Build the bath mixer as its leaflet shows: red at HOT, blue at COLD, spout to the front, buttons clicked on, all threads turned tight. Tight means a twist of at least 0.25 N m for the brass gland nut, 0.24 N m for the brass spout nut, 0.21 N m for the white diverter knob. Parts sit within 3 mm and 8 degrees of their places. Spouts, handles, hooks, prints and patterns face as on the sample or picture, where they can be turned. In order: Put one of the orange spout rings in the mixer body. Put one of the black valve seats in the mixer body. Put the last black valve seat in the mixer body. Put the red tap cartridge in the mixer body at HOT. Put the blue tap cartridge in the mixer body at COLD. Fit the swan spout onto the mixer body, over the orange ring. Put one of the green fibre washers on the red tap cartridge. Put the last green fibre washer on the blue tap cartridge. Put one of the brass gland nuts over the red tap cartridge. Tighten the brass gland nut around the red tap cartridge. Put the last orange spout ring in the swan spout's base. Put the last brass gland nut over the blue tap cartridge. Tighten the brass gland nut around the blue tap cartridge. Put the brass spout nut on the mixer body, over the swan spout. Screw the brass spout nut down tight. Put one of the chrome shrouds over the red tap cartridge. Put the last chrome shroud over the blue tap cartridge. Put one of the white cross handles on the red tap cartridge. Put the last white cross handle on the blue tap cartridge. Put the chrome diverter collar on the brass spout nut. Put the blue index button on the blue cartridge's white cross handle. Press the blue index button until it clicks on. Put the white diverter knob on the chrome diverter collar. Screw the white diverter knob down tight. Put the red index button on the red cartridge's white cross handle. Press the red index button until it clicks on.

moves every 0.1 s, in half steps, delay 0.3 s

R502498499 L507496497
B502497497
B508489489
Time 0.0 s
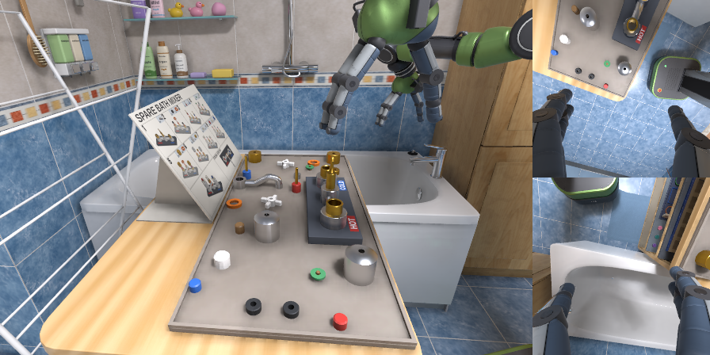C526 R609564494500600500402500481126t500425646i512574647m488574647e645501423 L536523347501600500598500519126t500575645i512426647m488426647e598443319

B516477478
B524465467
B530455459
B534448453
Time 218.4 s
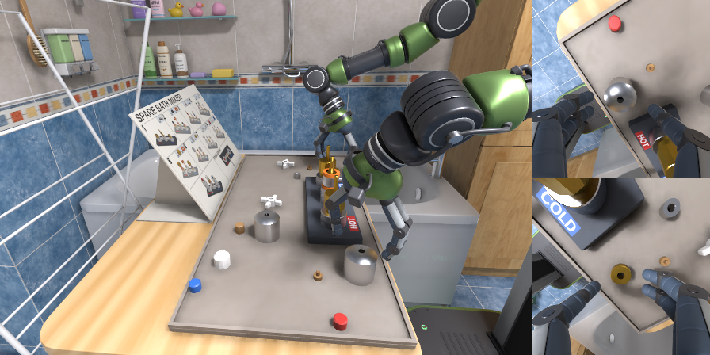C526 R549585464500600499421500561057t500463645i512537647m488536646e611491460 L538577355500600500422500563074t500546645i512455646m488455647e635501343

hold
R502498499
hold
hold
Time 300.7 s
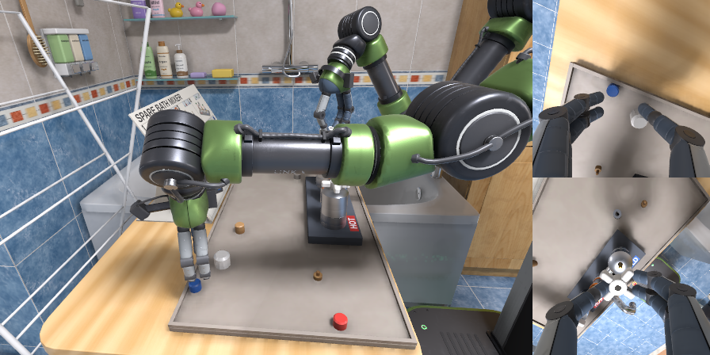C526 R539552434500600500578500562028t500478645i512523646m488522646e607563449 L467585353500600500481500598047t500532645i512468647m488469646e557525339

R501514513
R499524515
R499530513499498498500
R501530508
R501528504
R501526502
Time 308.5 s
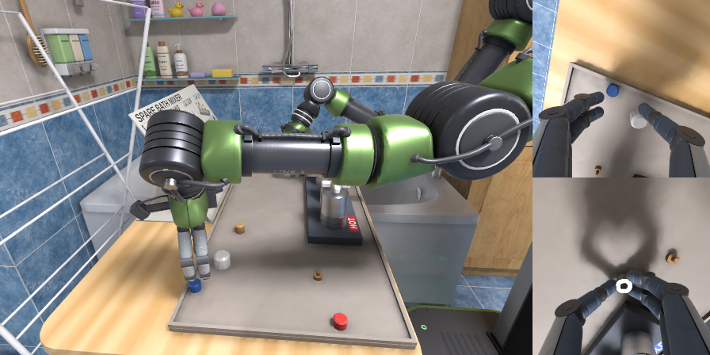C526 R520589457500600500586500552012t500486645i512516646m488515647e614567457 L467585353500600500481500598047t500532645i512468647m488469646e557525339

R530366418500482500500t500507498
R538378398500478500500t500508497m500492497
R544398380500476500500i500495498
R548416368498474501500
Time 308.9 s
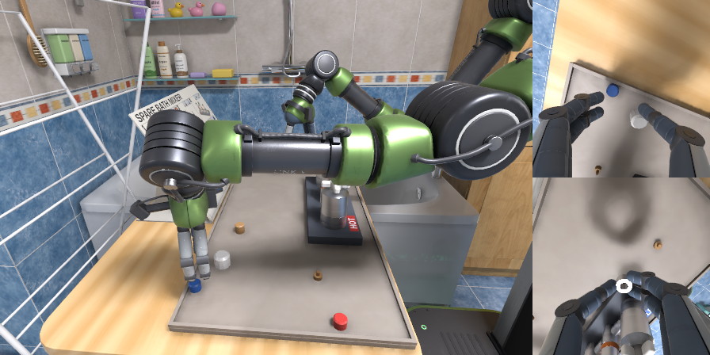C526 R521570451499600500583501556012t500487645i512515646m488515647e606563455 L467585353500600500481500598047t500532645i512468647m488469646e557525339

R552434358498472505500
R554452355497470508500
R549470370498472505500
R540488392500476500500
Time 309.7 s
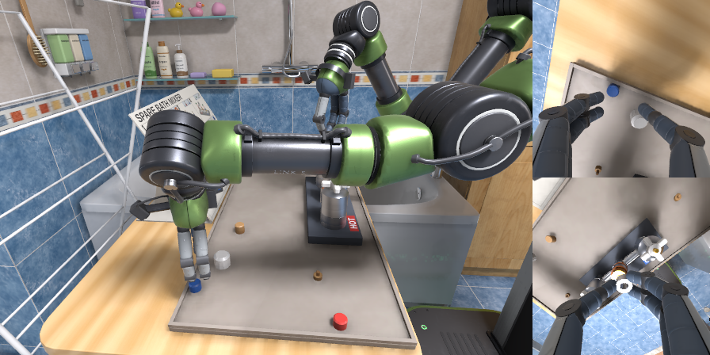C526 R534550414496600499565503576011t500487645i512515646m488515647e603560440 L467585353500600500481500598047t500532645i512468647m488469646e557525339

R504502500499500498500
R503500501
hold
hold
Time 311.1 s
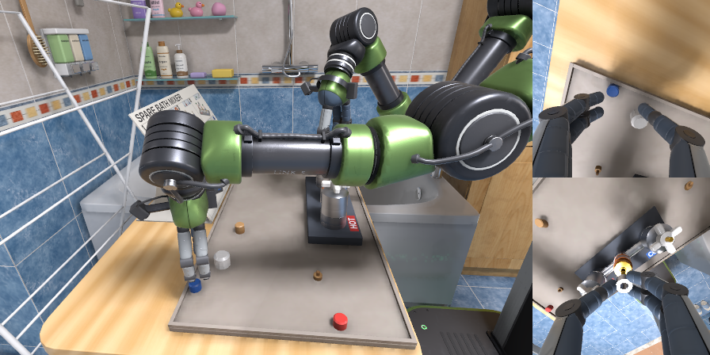C526 R534555411502600500563498578011t500487645i512515646m488515647e604560440 L467585353500600500481500598047t500532645i512468647m488469646e557525339

R503516501
hold
hold
hold
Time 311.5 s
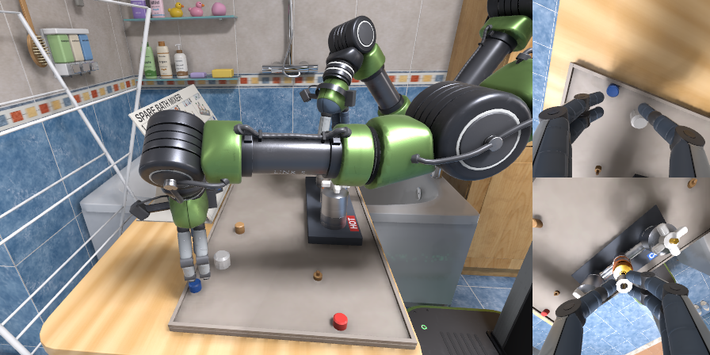C526 R534559412503600501563498578011t500487645i512515646m488515647e605562440 L467585353500600500481500598047t500532645i512468647m488469646e557525339

hold
R503516501
R503532501
R503538501
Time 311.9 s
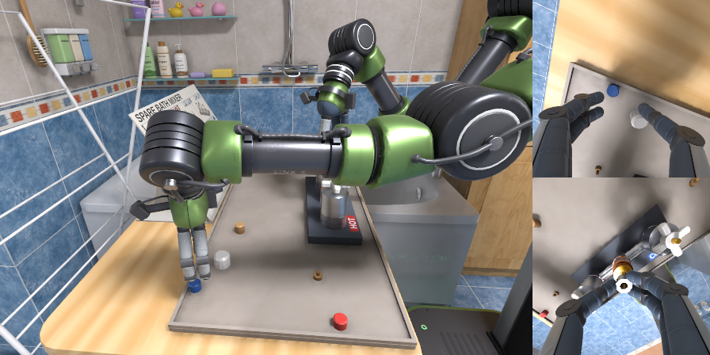C526 R534559412502600501563498578011t500487645i512515646m488515647e606562440 L467585353500600500481500598047t500532645i512468647m488469646e557525339

R501530502
R501516502
hold
hold
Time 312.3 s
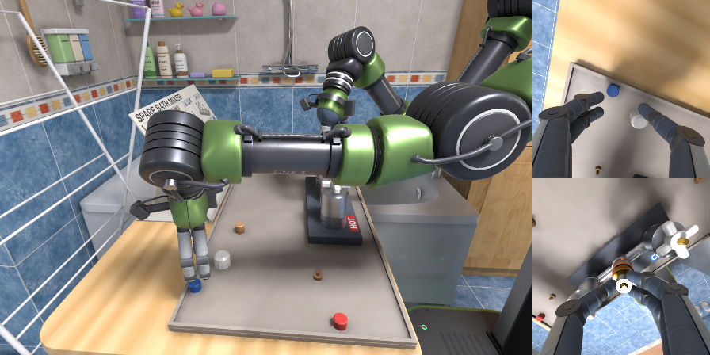C526 R534564411503600501563498578011t500487645i512515646m488515647e608563441 L467585353500600500481500598047t500532645i512468647m488469646e557525339

hold
Ri500496499m500491496
hold
Rt500506498i500497500m500493498 L502494499t500498500i500503500m500503500
Rt500502500i500499500m500498500 L498482490t500494499i500505499m500504499
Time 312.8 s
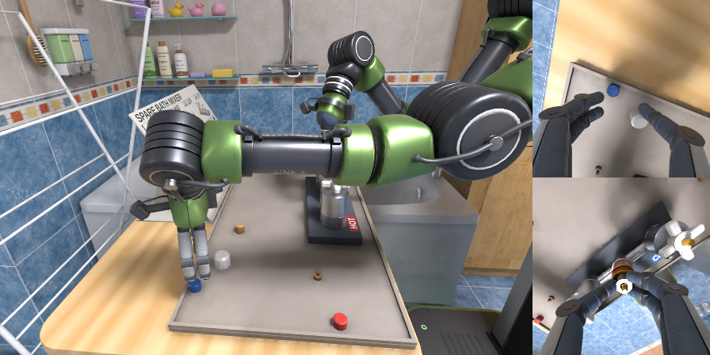C526 R534565411502600501563498578011t500487645i512515645m488515647e609564441 L467585353500600500481500598047t500532645i512468647m488469646e557525339

Rt500499500i500501500m500501500 L495472481t500498500i500502500m500502500
Rt500498500i500502500m500502500 L494482479t500494499i500505499m500505499
R503494501t500497500i500503500m500503500 L496502484t500501500i500500501m500500501
R501472504499500503500t500496500i500504500m500504500 L502512493i500499500
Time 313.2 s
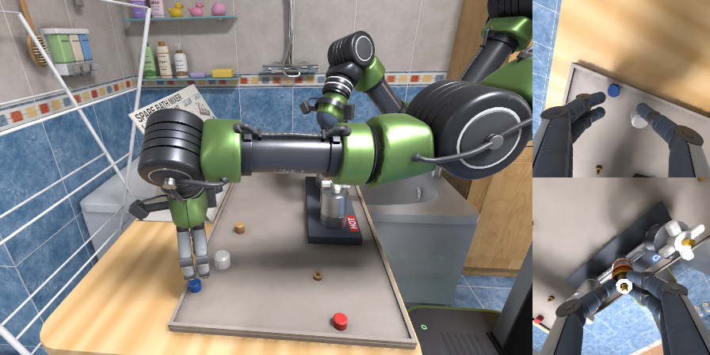C526 R534565412502600501563498578013t500486646i512516646m488516647e609564441 L466584352500600500481500598040t500528645i512472646m488471646e557524339

R503444514498502505500t500491500i500507500m500507500 Lt500503501
R502422549497510510500i500505500m500504499 L504502500i500499500
R503416591495520515500i500502500
R500432635496528517500t500499500
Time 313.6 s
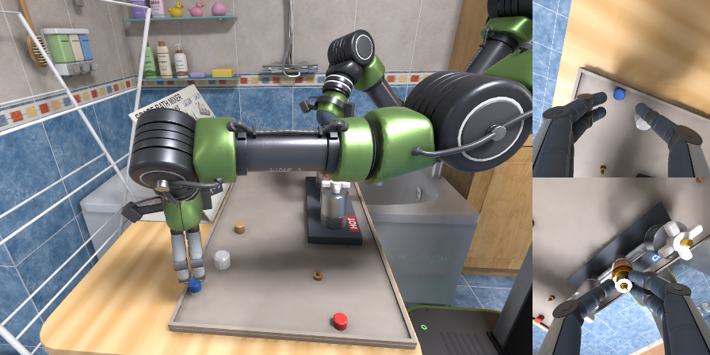C526 R534562412502600501563499578023t500481646i512520646m488521647e608563441 L466584350500600500481500598040t500529645i512472646m488472647e556522338

R499454665498532516500i500500501
R499476680500534511500
R499492687500534506500
R498506689501534502500
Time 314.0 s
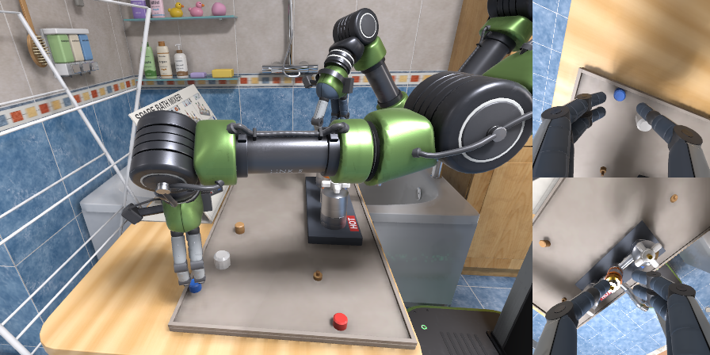C526 R534551428494600498571506570030t500476646i512523646m488523646e605562447 L466584350500600500481500598042t500530646i512471647m488471647e556522338

R498516689501534497500
R497528688501534491500
R497538681501534487500
R498548662501532487500
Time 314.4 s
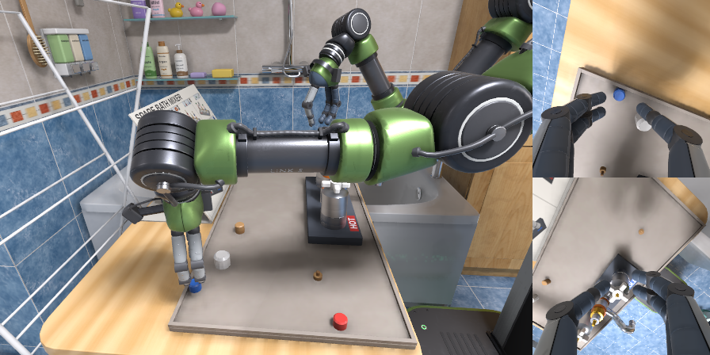C526 R533551456491600499582508556030t500476646i512523647m488523646e607563459 L466584350500600500481500598042t500530646i512471647m488471647e556522338

R498554634499528487500
R500554590499520492500
R500548551500512496500
R502534523502506499500 L504498499
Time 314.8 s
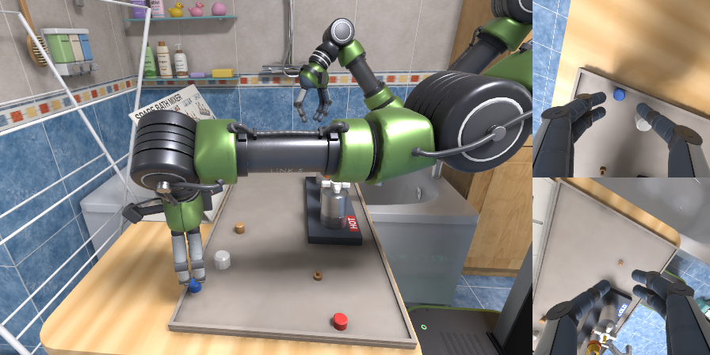C526 R532558482498600500591502541030t500476646i512523647m488523646e608562468 L466584350500600500481500598042t500530646i512471647m488471647e556522338

hold
hold
R502502499
hold
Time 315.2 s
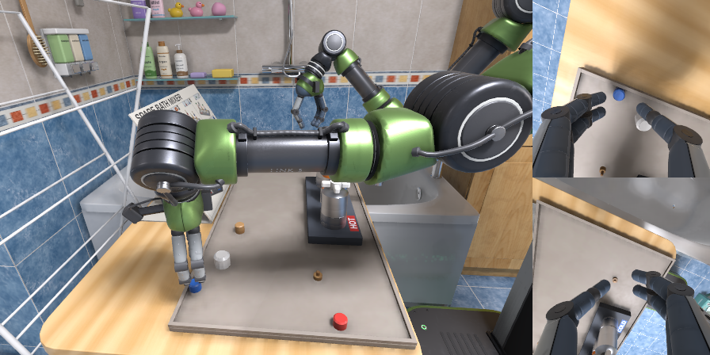C526 R532564488500600500593500536030t500476646i512523647m488523646e610563470 L466584350500600500481500598042t500530646i512471647m488471647e556522338

hold
hold
hold
hold
R501498497
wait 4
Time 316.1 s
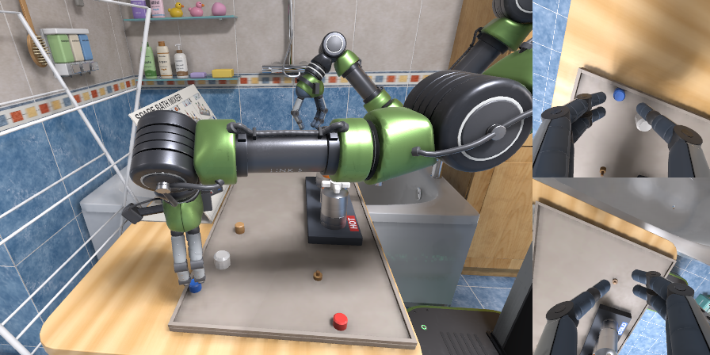C526 R532564488500600500593500536030t500476646i512523647m488523646e611563470 L466584350500600500481500598042t500530646i512471647m488471647e556522338

L504496500
R503496501e491506504 Le498506501
Re483512506 Le498518501
Re478522509 Le498532501
Re474526510 Le498538501
R500498500e472526511 Le496538500
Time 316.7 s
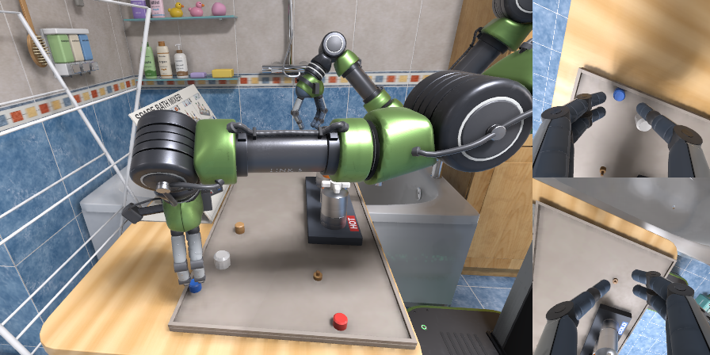C526 R532564488500600500593500536030t500476646i512523647m488523646e610564470 L466584350500600500481500598042t500530646i512471647m488471647e556523338

Re474526510 Le496534500
Re478520509 Le496526500
L504498500
hold
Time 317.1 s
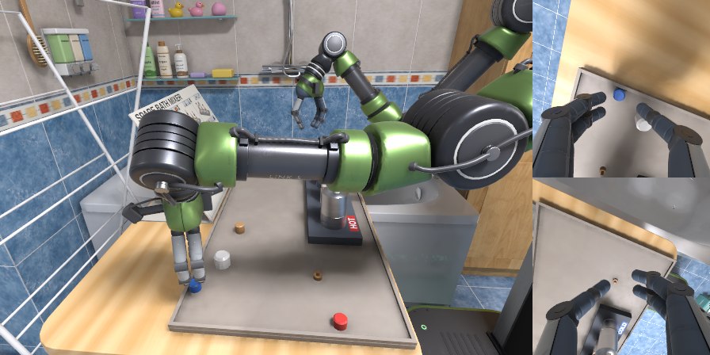C526 R532564488500600500593500536030t500476646i512523647m488523646e606568471 L466584350500600500481500598042t500530646i512471647m488471647e556530338

hold
hold
L504512499t500495500i500505500m500506500
L503526497
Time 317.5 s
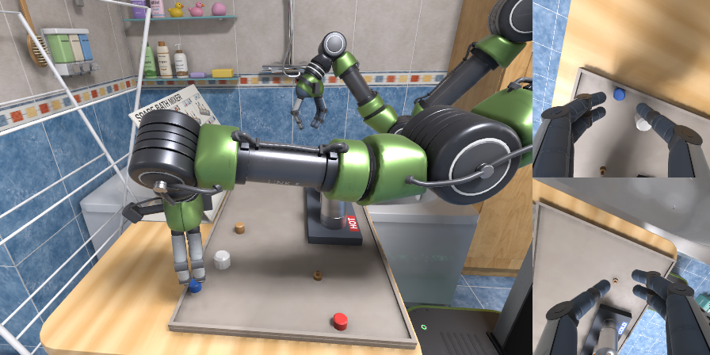C526 R532564488500600500593500536030t500476646i512523647m488523646e605570472 L466584350500600500481500598042t500530646i512471647m488471647e556533338

R502500499 L503538497t500495500i500505500m500506500
L502540499t500495500i500505500m500506500
L502534499t500495500i500505500m500506500
L503526501t500495500i500505500m500506500
